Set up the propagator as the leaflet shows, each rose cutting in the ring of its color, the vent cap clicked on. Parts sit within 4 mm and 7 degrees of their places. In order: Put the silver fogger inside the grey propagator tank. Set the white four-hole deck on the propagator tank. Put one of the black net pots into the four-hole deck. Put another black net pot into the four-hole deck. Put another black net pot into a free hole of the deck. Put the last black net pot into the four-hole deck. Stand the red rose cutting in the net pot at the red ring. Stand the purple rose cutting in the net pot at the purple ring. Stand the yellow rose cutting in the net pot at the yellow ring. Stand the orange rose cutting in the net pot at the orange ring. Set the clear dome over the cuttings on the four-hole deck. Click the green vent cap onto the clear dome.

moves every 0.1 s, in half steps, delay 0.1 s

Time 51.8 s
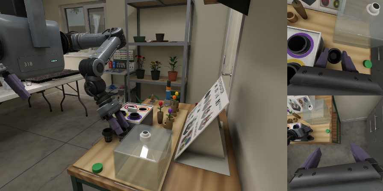C519 R414541347549587503479515403094e314494319 L479588401553582478463500407043e464495476

L510400519e496418526
L517412537500502500500e500420546
L527432554500506500500e508438570
L534462573500508500500
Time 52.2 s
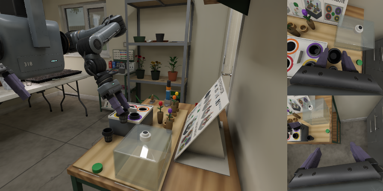C519 R414541347549587503479515403094e314494319 L481569404554582478463499407043e464479484

L542488587500510500500
L544500595500510500500
L544500597500510500500e513514625
L544500595500510500500e505522626
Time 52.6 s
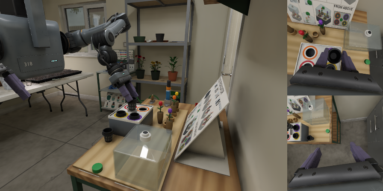C519 R414541347549587503479515403094e314494319 L489562421552582475457500410043e468475507

L544504591500510500500e494520619
L536516573500508500500
L524530550
L512534525500502500500
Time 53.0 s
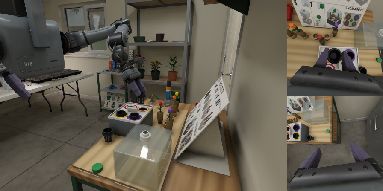C519 R415541347549587503479515403094e314494319 L499563443550581471450500414043e468480532

L503530508
L500518500
L500506500
hold
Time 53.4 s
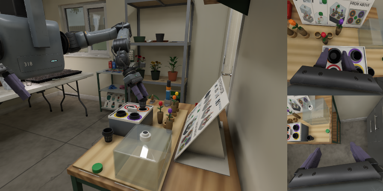C519 R414541347549587503479515403094e314494319 L501570446550581470449500414043e468484536

hold
hold
L502512498
L502528498500500502500
L502544500
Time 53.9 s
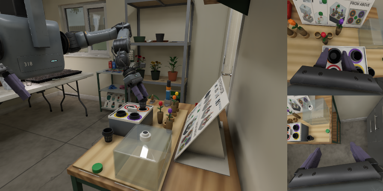C519 R414541347549587503479515403094e314494319 L501570446550581470449500414043e468485536

L500552500500500500500
L500546500
L500530500500500500512e503508492
L500514500e501500494
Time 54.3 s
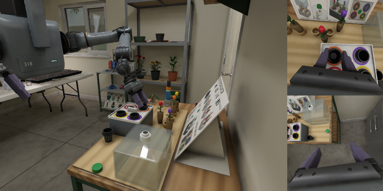C519 R414541347549587503479515403094e314494319 L501581446549582470449500414043e470490534

L500504500
hold
hold
hold
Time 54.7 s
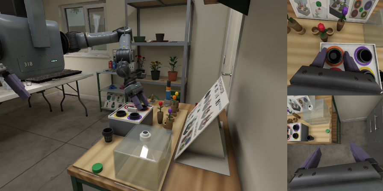C519 R414541347549587503479515403094e314494319 L501583446549582470449500414055e470490533

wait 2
L500486500
L498474498
L493466493502504500500
L483464483502512502500
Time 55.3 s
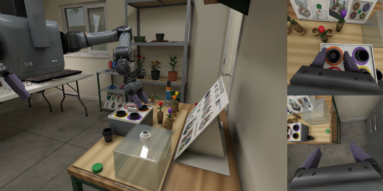C519 R414541347549587503479515403094e314494319 L501580446549582470449499414055e469489534

L465470465504528504500
L447478448506544505500
L434484433509556507500
L425490426509564509508e504484457
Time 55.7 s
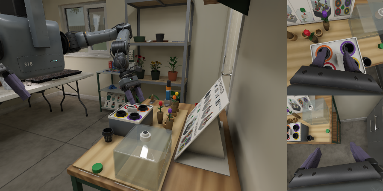C519 R414541347549587503479515403094e314494319 L491573437538585463428501430055e469485532

L421498424511566507500e505484445
L419504427510564505500e506492433
L419512427512564505500e506498423
L424520430512562503500e501498416
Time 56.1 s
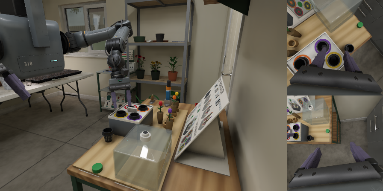C519 R414541347549587503479515403094e314494319 L474573420513590457404501473062e470482521

L437526445510554503500e498502424
L455530462508544501500e497508440
L472540476504526502500e501520460
L483546483e502526472
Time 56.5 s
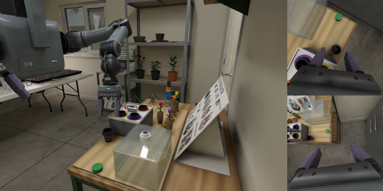C519 R414541347549587503479515403094e314494319 L462579409496593463401500511063e470483504

L491540491500502500500
L498530498
L502518502
hold
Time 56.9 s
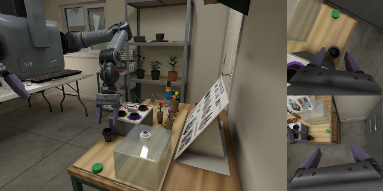C519 R414541347549587503479515403094e314494319 L460587407495593463401500513063e470488499

hold
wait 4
L500506498
L500514496
L498526496500498500500
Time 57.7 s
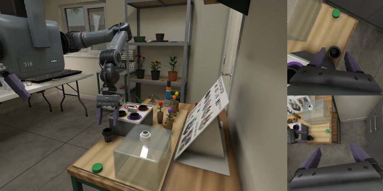C519 R414541347549587503479515403094e314494319 L460588407495593463401500513063e471489499

L498534496
L500528498
L500518498
L500510500
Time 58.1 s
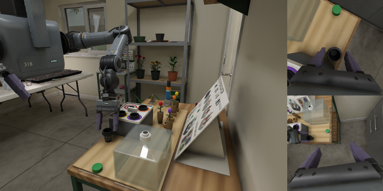C519 R414541347549587503479515403094e314494319 L460594406495593463401500512063e471493497

hold
hold
L502500500498500500472
hold
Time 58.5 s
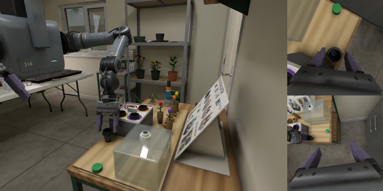C519 R414541347549587503479515403094e314494319 L460595406495593463401500512063e471494497

hold
hold
hold
hold
